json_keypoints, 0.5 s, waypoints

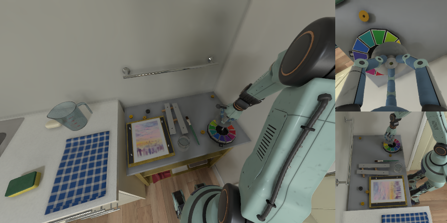R 366 -257 103, 17 3 -99, 54 -84 7, 24, tips 0 -19 146, 17 11 146, -18 11 146. Base. Camera 46 191 700, 61 -16 -78, -25 -97 0
{"arm": {"points": [346.3, -261.0, 221.2, 354.4, -239.0, 101.5, 378.2, -275.8, 104.4], "thumb": [0.0, -18.9, 146.1], "index": [17.3, 10.7, 145.7], "middle": [-17.6, 10.8, 145.7]}, "base": [0.0, 0.0, 0.000]}

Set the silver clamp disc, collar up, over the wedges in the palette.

{"arm": {"points": [315.0, -259.3, 207.6, 325.8, -242.6, 88.3, 342.9, -266.3, 90.2], "thumb": [0.0, -7.2, 140.6], "index": [3.6, 2.5, 138.2], "middle": [-3.6, 1.7, 138.1]}}
